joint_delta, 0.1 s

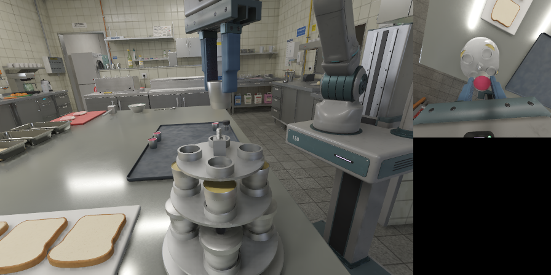R joints -21 35 4 64 -3 81 11, 612 238 1147, 0 0 -100, 24 -97 0, 36. Torso joints 546. Camera 728 522 1170, -29 -90 -33, -95 32 -5

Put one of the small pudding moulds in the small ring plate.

R473565507378493552502490
